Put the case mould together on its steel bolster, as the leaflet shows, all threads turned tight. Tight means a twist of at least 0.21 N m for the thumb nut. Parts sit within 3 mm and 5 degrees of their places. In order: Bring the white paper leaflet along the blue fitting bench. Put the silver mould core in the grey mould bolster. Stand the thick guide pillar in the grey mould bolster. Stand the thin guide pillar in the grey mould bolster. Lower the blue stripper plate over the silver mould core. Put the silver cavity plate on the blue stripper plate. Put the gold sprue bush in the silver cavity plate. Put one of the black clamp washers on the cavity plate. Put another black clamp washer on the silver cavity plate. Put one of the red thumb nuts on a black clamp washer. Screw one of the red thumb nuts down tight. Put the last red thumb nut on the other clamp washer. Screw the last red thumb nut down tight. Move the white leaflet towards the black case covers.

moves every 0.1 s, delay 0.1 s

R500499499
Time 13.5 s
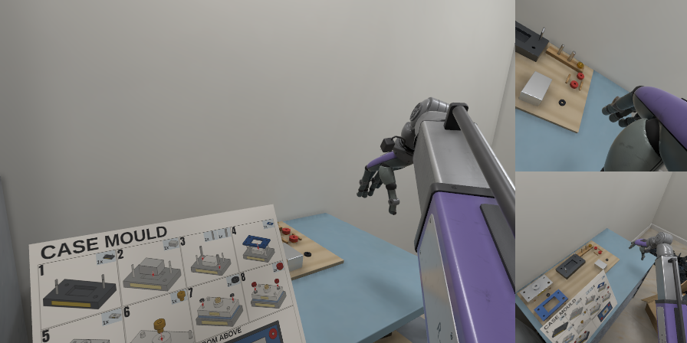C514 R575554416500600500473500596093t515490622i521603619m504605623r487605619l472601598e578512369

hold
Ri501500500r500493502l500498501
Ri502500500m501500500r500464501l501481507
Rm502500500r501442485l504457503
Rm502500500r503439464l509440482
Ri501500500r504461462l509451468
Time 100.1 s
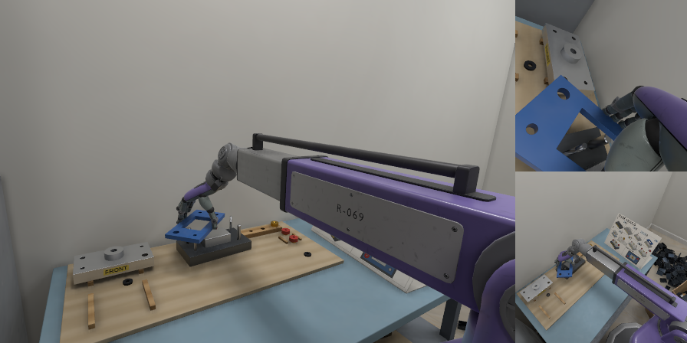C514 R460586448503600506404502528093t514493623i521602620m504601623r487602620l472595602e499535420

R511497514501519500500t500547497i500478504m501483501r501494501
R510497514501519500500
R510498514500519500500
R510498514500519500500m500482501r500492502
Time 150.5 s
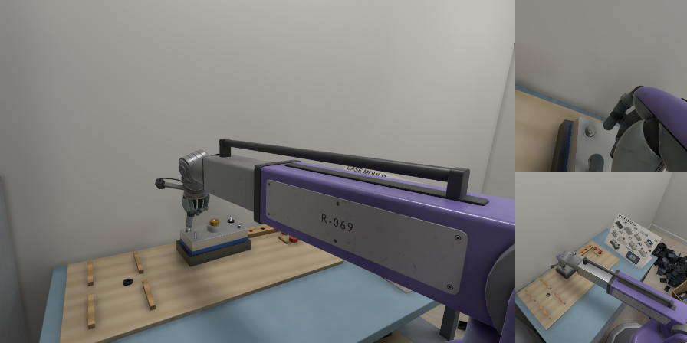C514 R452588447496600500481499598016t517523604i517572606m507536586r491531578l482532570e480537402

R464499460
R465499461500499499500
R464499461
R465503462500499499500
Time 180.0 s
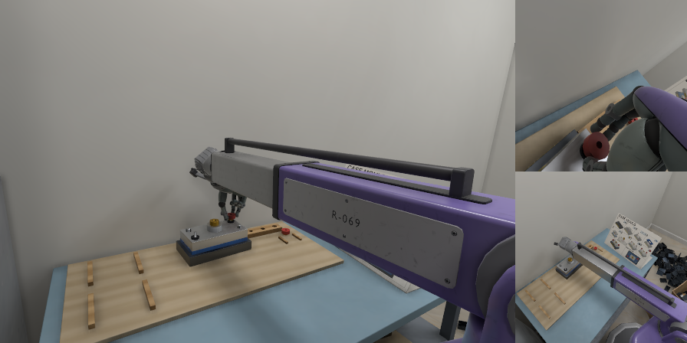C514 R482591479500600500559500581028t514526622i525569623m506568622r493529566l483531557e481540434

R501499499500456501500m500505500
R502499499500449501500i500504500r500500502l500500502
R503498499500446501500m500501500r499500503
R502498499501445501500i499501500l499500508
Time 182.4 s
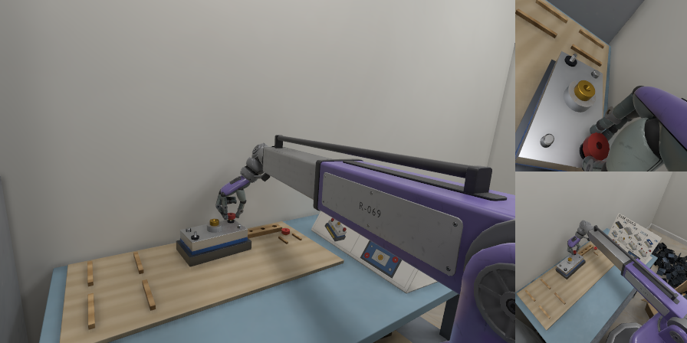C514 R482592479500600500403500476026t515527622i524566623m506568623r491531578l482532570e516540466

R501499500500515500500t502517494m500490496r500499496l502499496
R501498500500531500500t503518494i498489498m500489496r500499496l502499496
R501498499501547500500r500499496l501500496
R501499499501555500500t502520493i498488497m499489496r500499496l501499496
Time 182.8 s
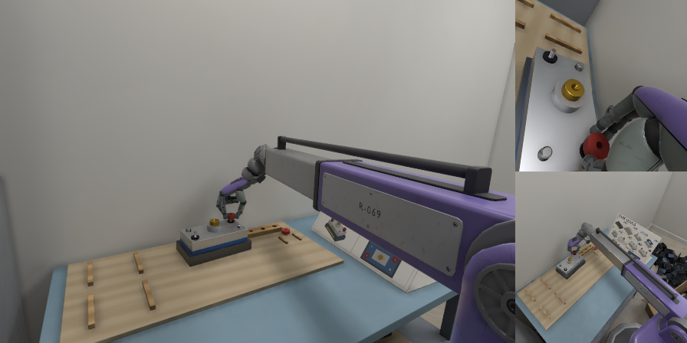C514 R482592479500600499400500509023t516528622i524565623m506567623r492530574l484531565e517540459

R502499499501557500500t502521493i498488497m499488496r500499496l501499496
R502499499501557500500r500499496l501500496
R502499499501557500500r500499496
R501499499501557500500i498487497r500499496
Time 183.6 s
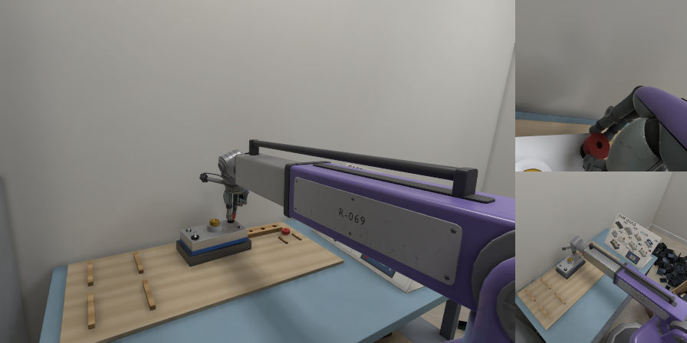C514 R482592479499600500515501599023t515528622i525565623m506567623r492528566l484531557e497540430

R501499499500554498500
R502498499500535498500
hold
hold
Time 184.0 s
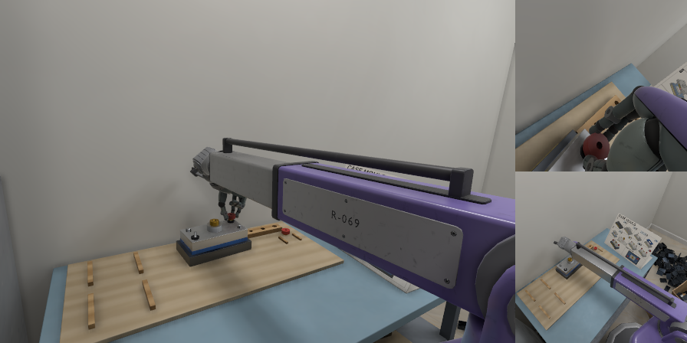C514 R482592479499600501569500572023t515528622i525564623m506567623r492528565l484531556e480540435

hold
R501499499499499499500t501511497i498494499m500494498r500500499
R501499499499497500500t499500500i500499500m500499500r500500501
R501498499500495500500t500499500i500501500m500501500r499500500
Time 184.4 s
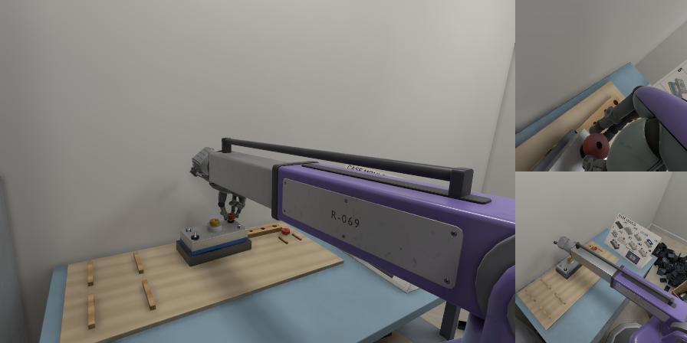C514 R482592479500600500569500572024t515528622i525565623m506567623r492528565l484531556e479540436

R501499499500492500500r500500499
R501499499500484500500t500500499i500501500m500501500r500500499
R501499499500474500500t500499500i500501500m500501500
R502499499500462500500t500495500i500505500m500505500r500501500l500500501
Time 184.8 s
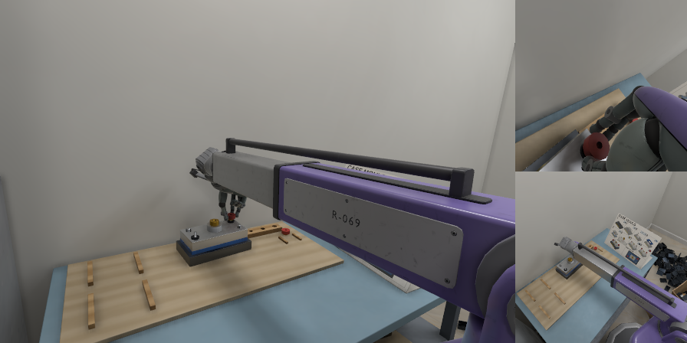C514 R482592479500600500555500584027t516526622i525567623m506569623r492528566l484531556e482540434

R502499499500451501500t499494500i499507499r500501505l499500506
R502499499500447501500t499496500r500501506l500499507
R502498499501446501500t500499500i499503500r500500506l499501509
R502498499501446501500t500501500m501500499r499500505l500501505
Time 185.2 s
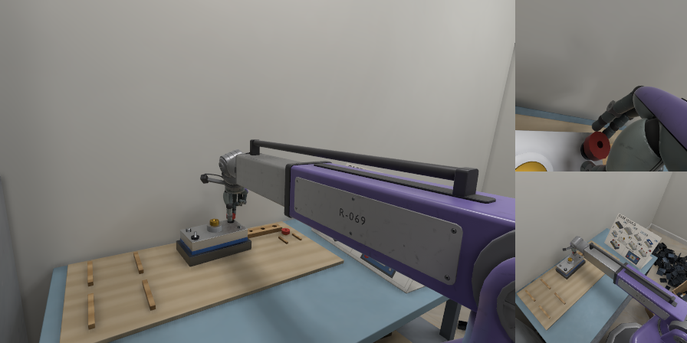C514 R482592479501600499489501599038t515521622i524573623m506573623r492529571l483530562e498540430

R503498500500446501500r499501503l500501503
R502498501500445501500i500499500r499501503l500501502
R502498501500445502500r500501502l500501502
R502499500499445502500r500501502l500501502
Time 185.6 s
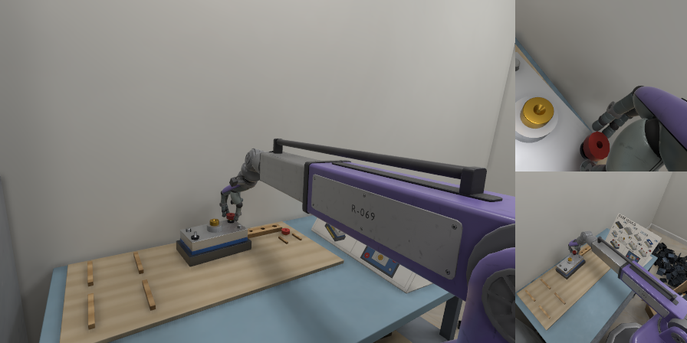C514 R482592479502600500422501563037t515522622i524573623m507573623r491530576l482531566e513540439

R501499500499445501500r500501502l500501502
R501498500499445501500l500501503
R501498500499448501500r500501501
R501498500499466501500
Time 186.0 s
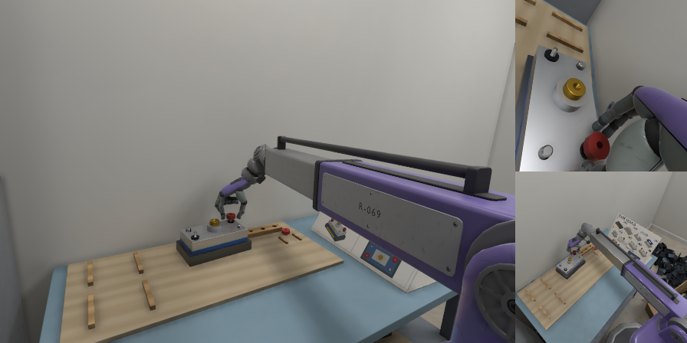C514 R482592479501600501401501490036t515522622i524573623m507573623r491531578l482532569e517540459

hold
Rl500500501
R501498499499500500500
hold
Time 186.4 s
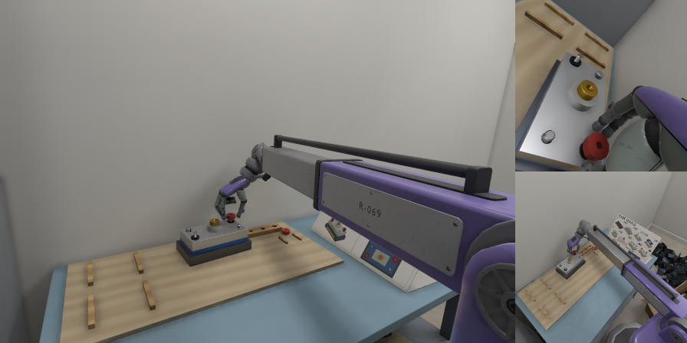C514 R482592479500600501405500470036t515522622i524573623m507573622r491532579l482532570e515540467

Rt500504500i500494500m500497500
R501499499500502500500t500505500i500493500m500496500
R501499499500504500500t500505500i500493500m500496500
R501499499500504500500t500504500i500493499m500496500
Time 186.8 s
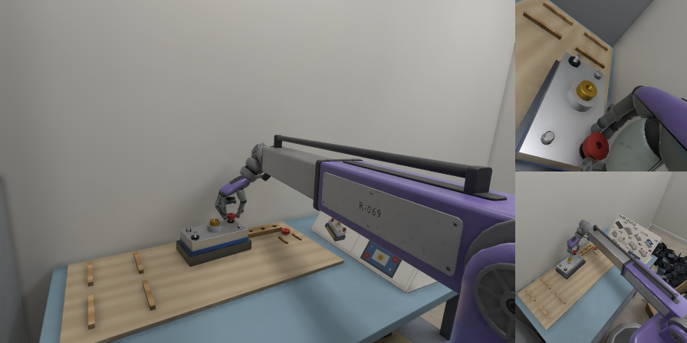C514 R482592479500600500404500471029t515525622i524567623m507570622r491532579l482532570e515540467

R501499500500503500500t500499500m500496500
R501499500500503500500i499498500m500496501
R502499499500506500500i499499500m500498501
R502499499500511500500t501510498i499495499m499497499r500499498l500500499
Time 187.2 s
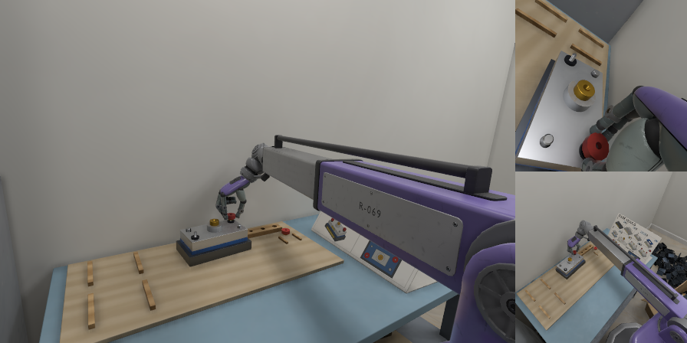C514 R482592479500600500403500477027t515524622i524565623m507567623r491532579l482532570e516540466

R502499500501523500500t502518495i499491498m499494497r500499496l501499496
R501499500501540500500t502523492i498488497m499490495
R501499499500551500500t501517494i498489497m500491496r500499496l502499496
R501499499501555501500t501519493i498488497m500491496r500499496l502500496
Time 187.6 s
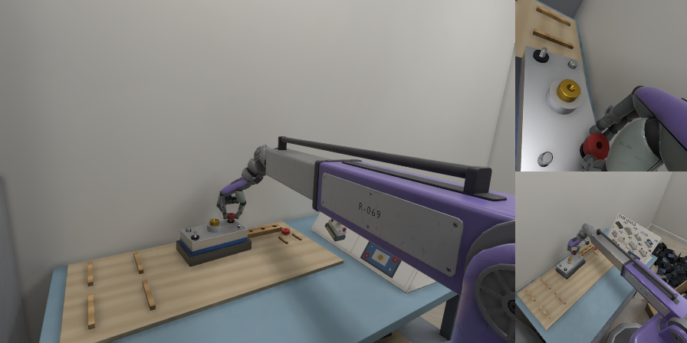C514 R482592479501600499402501519023t515528622i524565623m506567623r492531575l483531567e518540456

R501499500501557500500t502519493m500490496r500499496l501500496
R501499499501557500500r500499496l501499496
R501499499501556500500r500499496l500499496
R501499499501557499500r500499496l500500496
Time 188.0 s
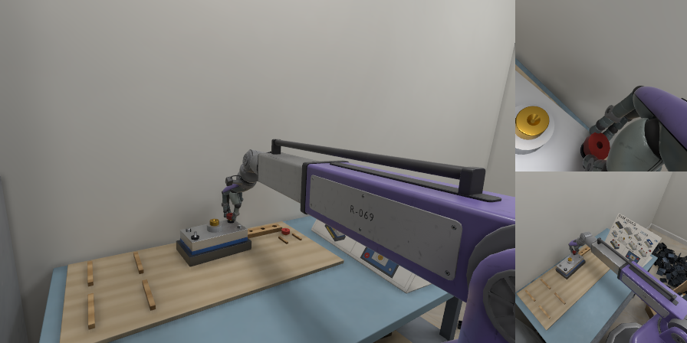C514 R482592479500600499447501585022t515528621i525565623m507567622r492529571l484531561e512540437

R501499499501557499500r500499496
R501499500501557499500r500499496l500500498
R502499500500557499500i497488497r500500496
R502499500500557498500
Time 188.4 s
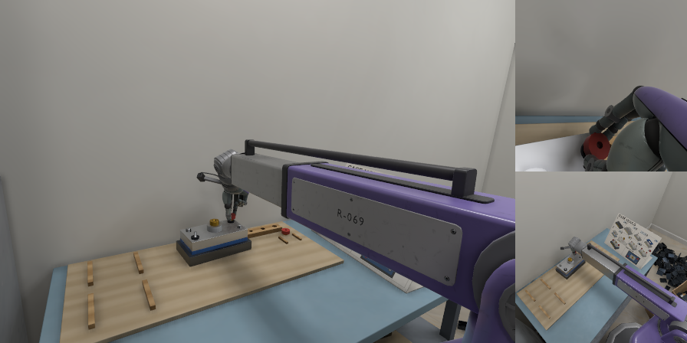C514 R482592479498600500526501597022t515528621i525564623m507567622r492528567l483531558e495540430

R502498499500545498500
R502498499500523498500m499491497r500500497
R502498499499507499500
Rt502517495i498490498m500492498
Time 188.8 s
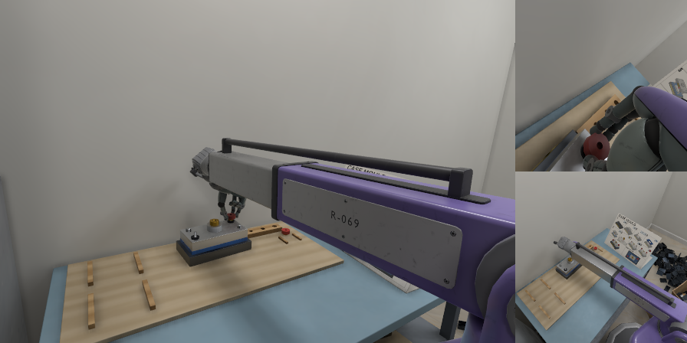C514 R482592480500600501570500572023t515528621i524564623m506567622r492528565l483531557e480540435

Rt502519494i498489497m500491497r500501498
Rt502515496i499491498m500493498
R502499499499498500500t500505499i500497499m500498499r500500499
R501499499499497500500t500500499i500501500m499500500r500499500
R501499499500495500500t500500499m500501500
